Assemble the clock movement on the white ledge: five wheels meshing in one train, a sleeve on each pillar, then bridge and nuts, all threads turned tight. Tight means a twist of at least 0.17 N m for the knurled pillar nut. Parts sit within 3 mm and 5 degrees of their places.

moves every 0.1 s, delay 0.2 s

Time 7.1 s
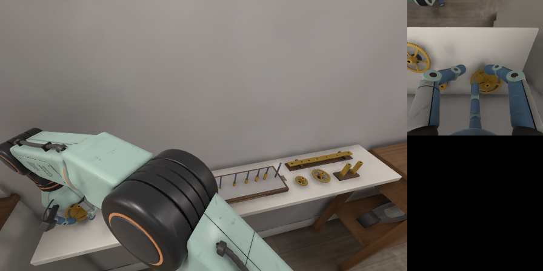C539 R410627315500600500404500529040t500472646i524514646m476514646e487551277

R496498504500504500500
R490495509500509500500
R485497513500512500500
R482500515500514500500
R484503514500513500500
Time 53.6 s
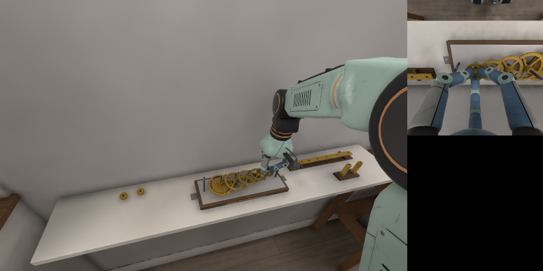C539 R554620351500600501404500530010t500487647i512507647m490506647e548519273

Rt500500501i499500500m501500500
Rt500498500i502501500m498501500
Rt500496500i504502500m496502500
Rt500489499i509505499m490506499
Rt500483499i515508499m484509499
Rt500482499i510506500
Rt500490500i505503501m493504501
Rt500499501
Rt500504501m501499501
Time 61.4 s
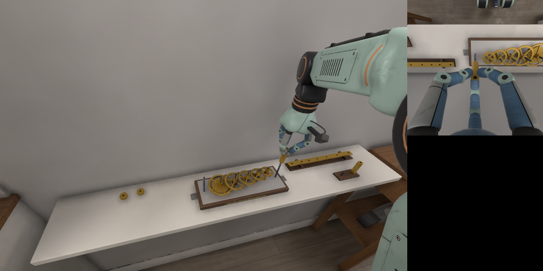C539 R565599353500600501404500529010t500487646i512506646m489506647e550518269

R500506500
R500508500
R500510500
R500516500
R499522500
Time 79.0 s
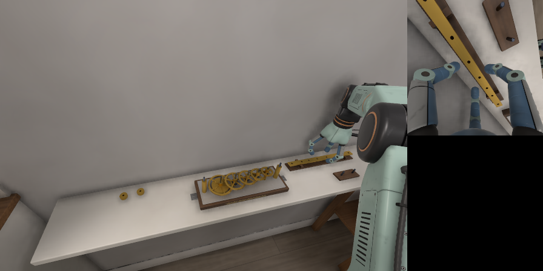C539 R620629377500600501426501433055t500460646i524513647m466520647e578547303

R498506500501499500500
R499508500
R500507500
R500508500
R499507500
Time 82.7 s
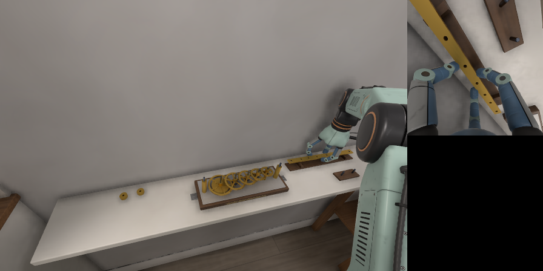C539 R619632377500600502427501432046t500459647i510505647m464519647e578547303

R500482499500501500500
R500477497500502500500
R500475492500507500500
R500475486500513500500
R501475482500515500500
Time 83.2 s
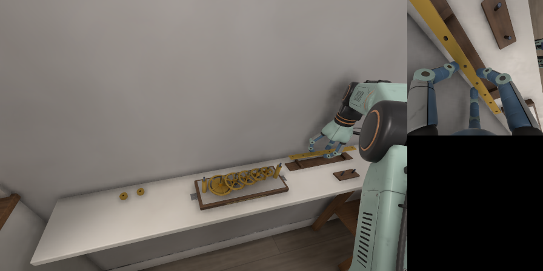C539 R619624376500600502425501434046t500459647i510505647m464519647e577543300

R501477481499516500500
R498480480499517501500
R494483480500517500500
R488487478500517500500
R482492478499517500500
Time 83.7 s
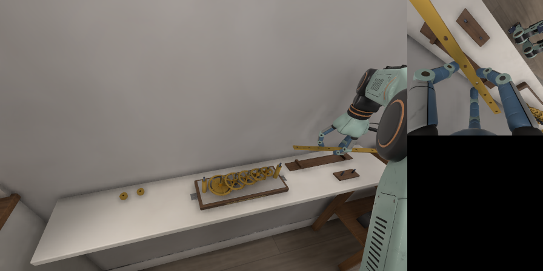C539 R619612366500600502409501459046t500459647i510505647m464519647e572533291

R476496477499517500500
R474498477500516500500
R473499477500516500500
R475499478499517500500
R478499481499517501500
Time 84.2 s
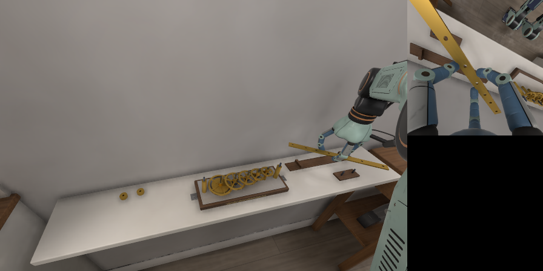C539 R607609354501600502400501491046t500459647i510505647m464519647e562523279

R481499483499517501500
R484499484499516500500
R485499485500516500500
R485499486500517500500
R485499487500517500500
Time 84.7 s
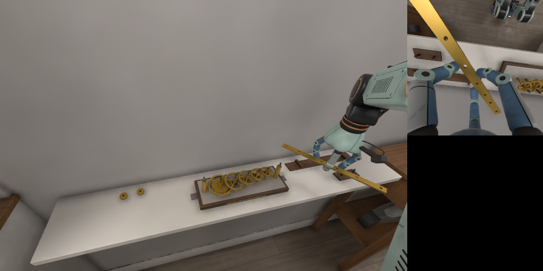C539 R596609344502600501403501523046t500459647i510505647m464519647e555518270

R484499489499516500500
R484500491499517501500
R484500492500517501500
R484499493500517500500
R483499494500517500500
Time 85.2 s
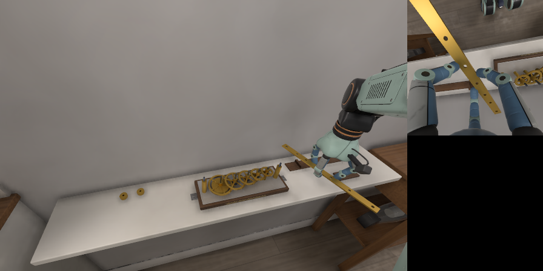C539 R588609338501600501415501552046t500459647i510505647m464519647e551516264

R483499495500517500500
R483499496500517500500
R483499498499517500500
R483500500499516501500
R483499502500516501500
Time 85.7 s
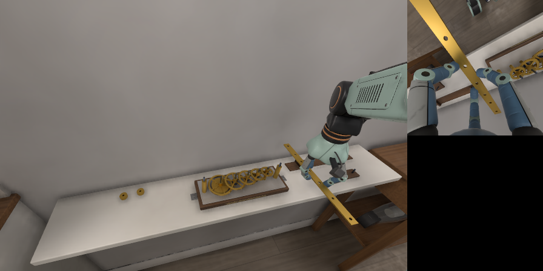C539 R578609335502600500436501577046t500459647i510505647m464519647e549515259

R482499502500517500500
R482499502500517500500
R481500504500517500500
R481500506500516500500
R481500508500516500500
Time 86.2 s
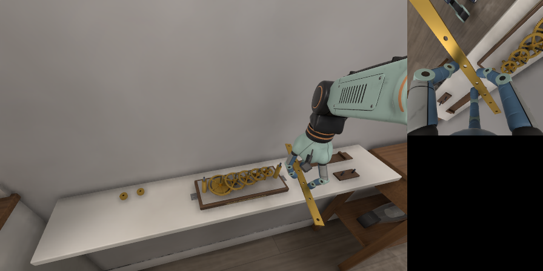C539 R569609336502600499464501593046t500459647i510505647m464519647e548515258

R481499509500517501500
R481499509500517501500
R481499509500517500500
R480500510500517500500
R480500512500517500500
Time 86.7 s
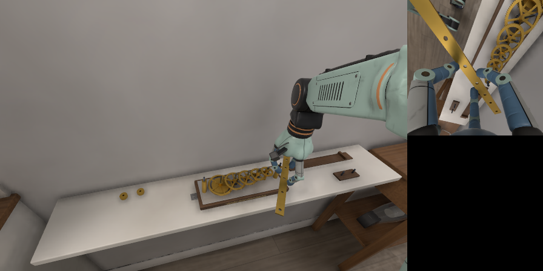C539 R558609340501600498495502600046t500459647i510505647m464519647e547515261

R480500514500517500500
R480499514501516501500
R480499513501516501500
R481499510500517500500
R482500506500517500500
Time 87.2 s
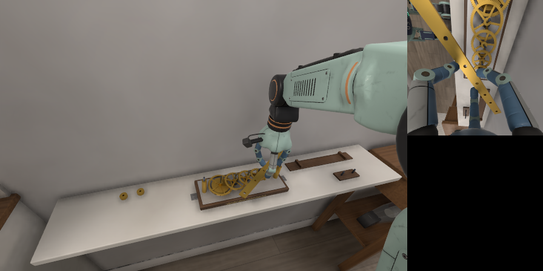C539 R547609347501600499527501596046t500459647i510505647m464519647e546517267

R482500503500517500500
R484499499500517500500
R484499496500516501500
R486500495500515501500
R487502495500514500500
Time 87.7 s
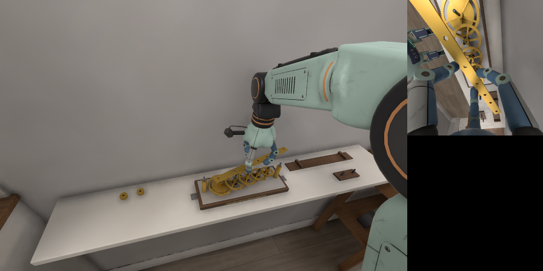C539 R538609349501600498556502583046t500459647i510505647m464519647e545518269

R490506496500511500500
R493508497500507500500
R497506499
hold
hold
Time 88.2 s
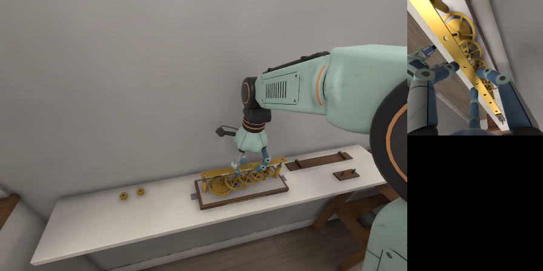C539 R532612347500600498571502570046t500459647i510505647m464519647e544518269

hold
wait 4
R500501498500501500500
R499503497
R499503498
R500503499
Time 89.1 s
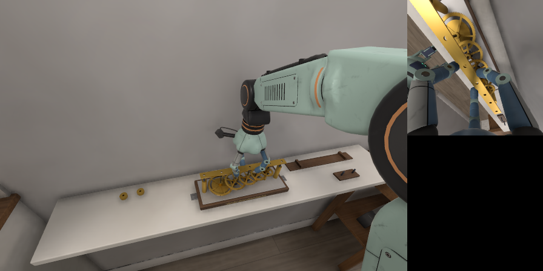C539 R532613346500600498572502569046t500459647i510505647m464519647e544518268

R500504500
R500503500
R500502500
hold
hold
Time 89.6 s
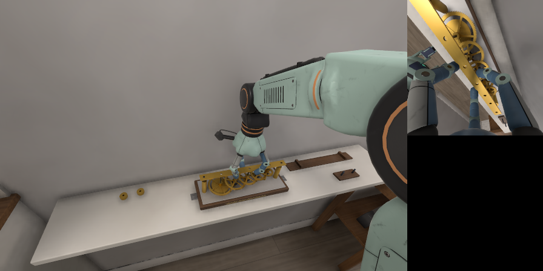C539 R532614346500600498572502569046t500459647i509505647m464519647e544518269

hold
R499500501
R499500502
hold
hold
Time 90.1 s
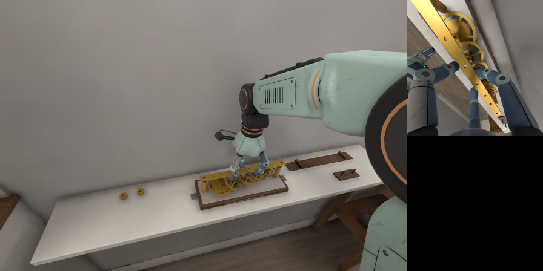C539 R532615347500600498572502569046t500459647i509506647m464519647e544518269

R500499499
R500499498
R501499497
R501499497
hold
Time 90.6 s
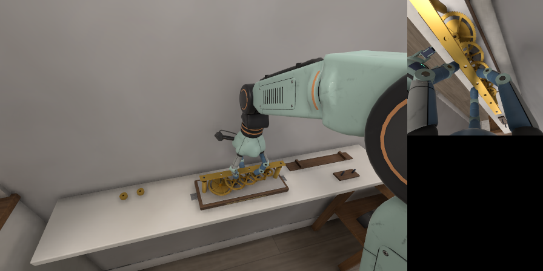C539 R532615346500600498572502569046t500460647i510506648m464519647e544518269

hold
R500500499
R500500500
R500499500
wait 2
R500503500
R500506500
R500507500
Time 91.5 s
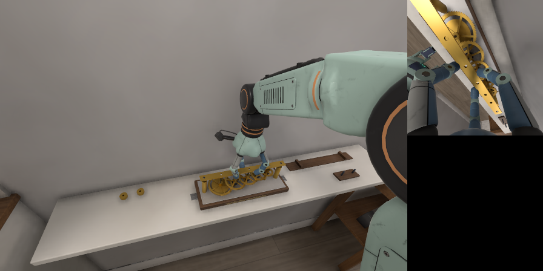C539 R532615346500600498572502569046t500460647i510506648m464519647e544518269

R500506499
R500504499
hold
hold
R500500500i494496497m502501500
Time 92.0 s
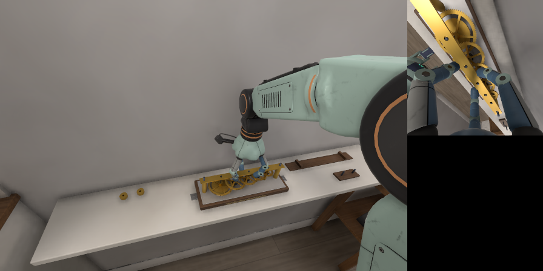C539 R532618346500600498572502569046t500460647i510506648m464519647e544519270

Rt500501500i498499499m501500500
Rt500499500i501501500m499501500
Rt500496500i503502500m497502500
Rt500494500i504502500m495503500
Rt500491500i517510499m493505500
Rt500496500i524514499m497503500
Rt500502500i521512499m502500500
Rt500507500m506497500
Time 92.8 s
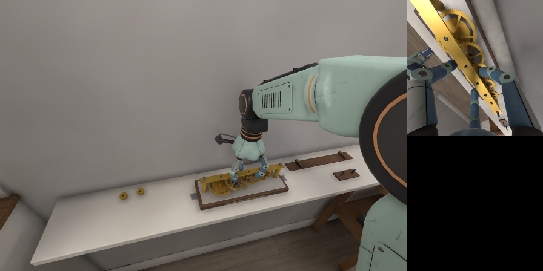C539 R532618346500600498572502569066t500452647i523514647m458523647e544519270

hold
R500500499i501500500
hold
R500500499
R500500498
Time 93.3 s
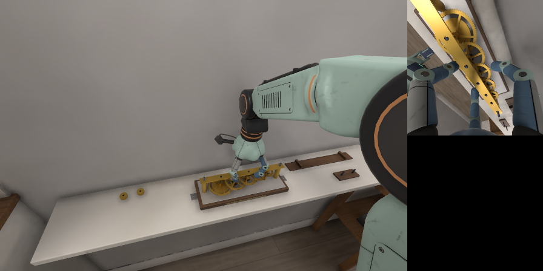C539 R532618346500600498572502569067t500458647i536521647m463520647e544519270

R501499498
R501497498
R500493499
R500488500
R500486501
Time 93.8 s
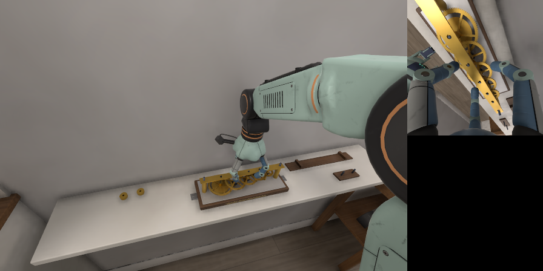C539 R532617345500600498572502569067t500459647i535520647m464520647e544518269

R500491500
R500497500
hold
hold
R495490500501498500500t500506500i494497500m506497500
R488481499501496500500t500502499i498499499m503499499
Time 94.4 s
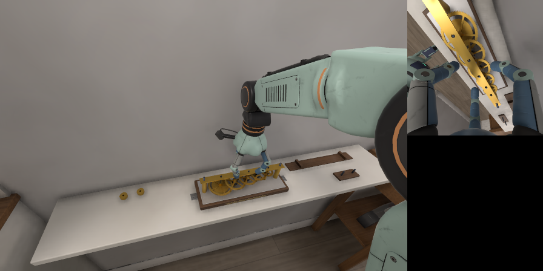C539 R532613345500600498572502569067t500459647i535520647m464520647e544517267

R474484498502491500500t500506499i493496498m508496498
R460492497503487501500t500505500i495497500m505497500
R450498497503484501500t500504500i496498500m504498500
R448502497504483501500t500504501i497498501m503498501
R449504497504483501500t500501500i499500500m501500500
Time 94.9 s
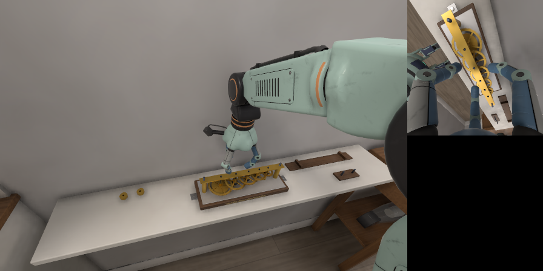C539 R518606344499600502560499580052t500465646i529517646m471517646e542517265

R449505496504483501500t500505499i494497498m506497498
R448506496504483500500t500503500i499499500m502499500
R449508497504483500500t500504499i496497499m505497499
R449512497504483500500t500499501i502501501m499501501
R452515497504484500500t500500501i501501501
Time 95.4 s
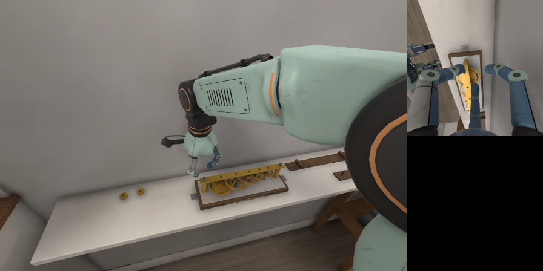C539 R490609343499600509531492595042t500470646i525515646m475514646e535519270

R453517497504484500500t500499501m498501501
R452520497504484500500
R452521497504485499500
R453521497504485499500
R457521497504485499500
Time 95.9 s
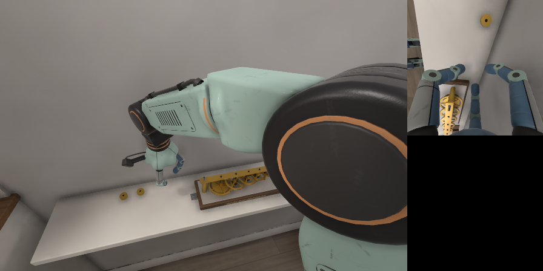C539 R463618341497599515501485599044t500470647i526515647m474515647e522526276

R461523497503487499500
R474522498502491499500
R485520499502495500500
R494511500
hold
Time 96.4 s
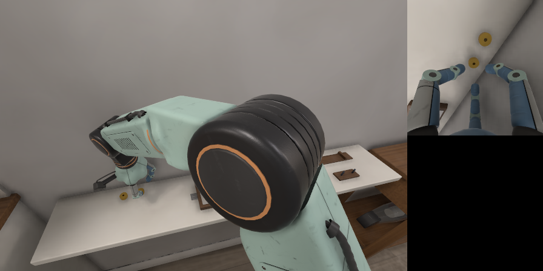C539 R444630340496598520479480596044t500470647i526515647m474515647e510534280

R501500500
hold
hold
hold
R501503499497500499500t500506500i496497500m505497500
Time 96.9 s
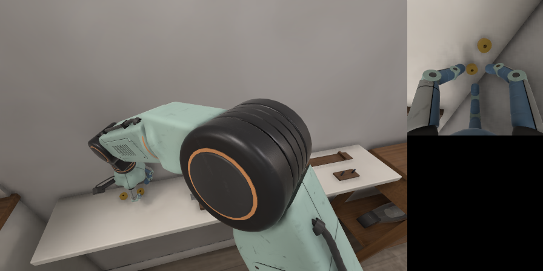C539 R443632340495598520478479595044t500470647i526515647m474515647e509535281

R502507499495500499500
R502508500t500506500i495497500
R501506500498500500500t500506500i495497500m505497500
R501504500t500506500i495497500m505497500
R500504500t500506500i495497500m505497500
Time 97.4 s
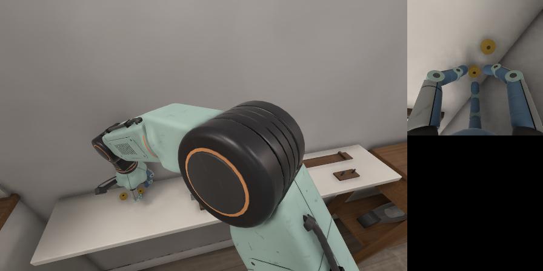C539 R443634340496599515478484596032t500477647i521512647m479512647e508536282

R500504500t500506500i495497500m505497500
R500503500t500506500i495497500m505497500
Rt500501499i499500499m501499499
R500502499t500505498i494496497m506496497
R501502496t500509495i489493493m511493493
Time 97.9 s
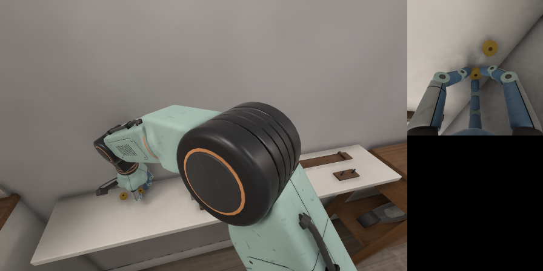C539 R443636340496599515478484596021t500483648i517510648m484509648e508537283

R502501491t500511495i485491492m515491492
R503501489
R503501490
R501501494m513493493
R500501497
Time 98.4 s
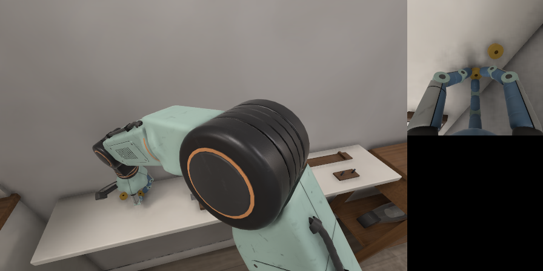C539 R444636336496599515478484596018t500485646i516509646m486509646e509535281

hold
hold
Rt500507496i490494495m509494495
Rt500502499i496498499m503498499
Rt500499500i501500500m499501500
Rt500497500i503502500m498502500
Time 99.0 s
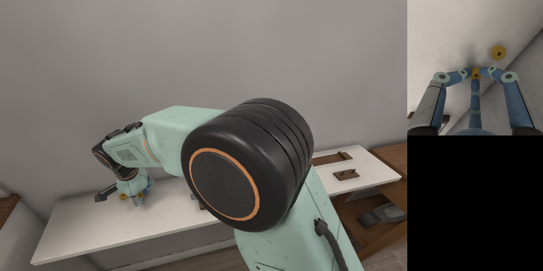C539 R444636335496599515478484596019t500484646i516510646m485509646e509534280

Rt500495500i504502500m496502500
Rt500491500i506504500m494503500
Rt500493500i506503500m494503500
Rt500494500i502501500m497501500
R500500500499500499500t500496501
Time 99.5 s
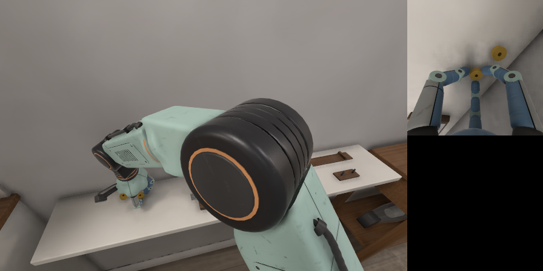C539 R444636335496599515478484596032t500477646i522513646m480512646e509534280

R500500501496500499500t500496501i498499500
R499500502492500498500
R499501502490500498500t500500501
R500501501490500498500t500502500
R500501501
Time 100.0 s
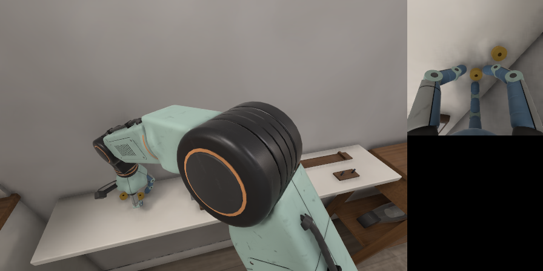C539 R444636335499600505478495597036t500473647i522513646m479512646e507538283

hold
hold
hold
Rt500505500i496498500m504498500
R500501500
Rt500505500i496498500m504498500
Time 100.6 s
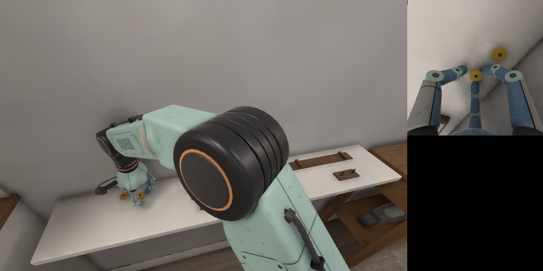C539 R444636335500600500478500597033t500475647i521512646m479512646e506539285

Rt500505500i496497500m504498500
Rt500505500i496497500m504498500
Rt500505500i496497500m504498500
Rt500501500i499500500m501499500
Rt500504498i494497497m506497497
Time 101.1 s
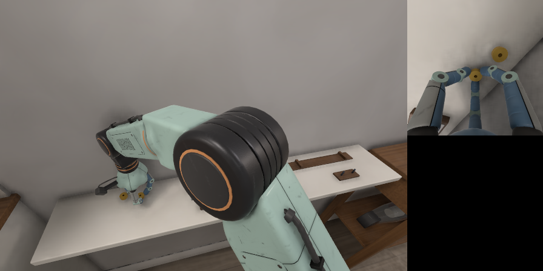C539 R444636335500600500478500597021t500483647i517510647m484510647e506539285

Rt500508496i489494494m511494494
Rt500511494i485491492m514492492
hold
hold
hold
hold
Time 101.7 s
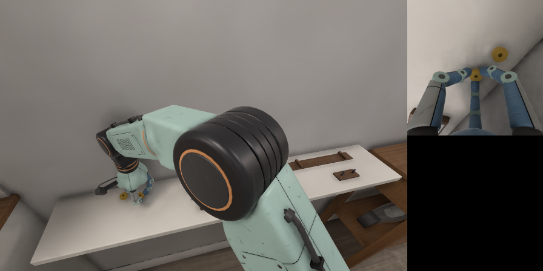C539 R444637335500600500478500597019t500484646i516509647m485509646e506539285

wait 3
R501498500500499500500
R503492500500496500500
R505486500500493500500
R508486500500488500500
R511489501499484500500
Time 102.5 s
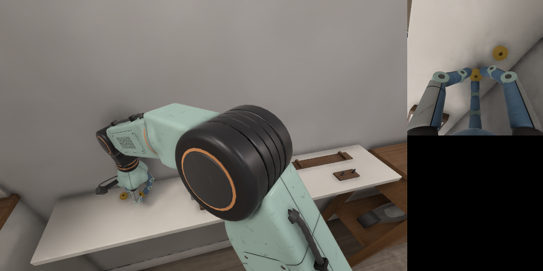C539 R446633335499600500470499595019t500484646i516509647m485509646e508538284

R513492501499482499500
R512492501500482499500
R512493500500481500500
R512493500500481500500
R513492501500482500500
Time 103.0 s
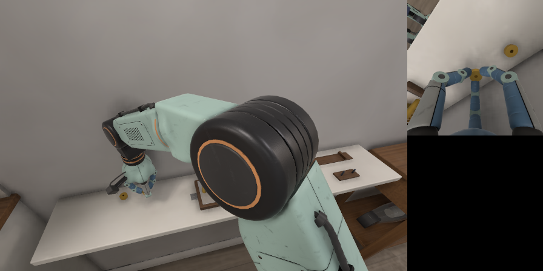C539 R452629335500600500442500582019t500484646i516509647m485509646e513534283

R513493501500482500500
R513493501500481500500t500509496i485492492m513494494
R512493501500482499500
R512493501500482500500
R512493501500482500500
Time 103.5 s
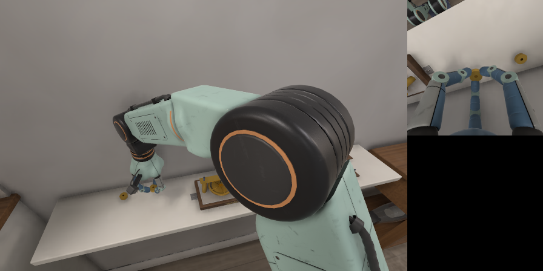C539 R459625336500600500417500556019t500484646i516509646m485509646e517530281

R513493501500481500500
R513492500500481500500
R512493500499482499500
R513493501500482499500
R513493501500482500500
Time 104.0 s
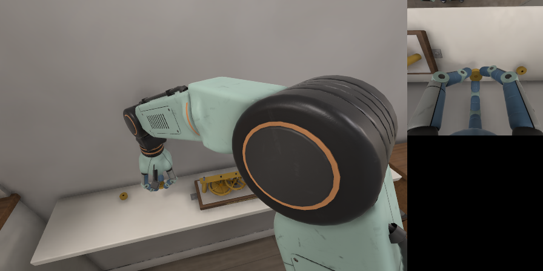C539 R466621336500600500403500524019t500484646i516509646m485509646e522527278

R513493500500481500500
R512493501500481500500
R512493501500482500500
R513492501500482500500
R513492500500481499500
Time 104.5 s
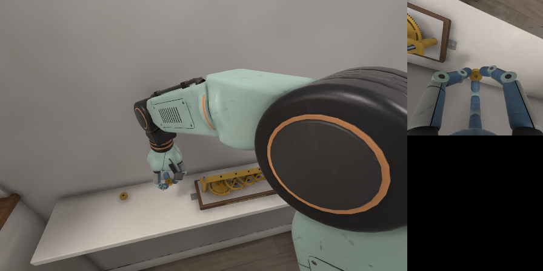C539 R473617337500600500401500489019t500484646i516509646m485509646e527524276

R512493500500481499500
R512493501500481500500
R513493501499482500500
R513493501499482500500
R512493501500482500500
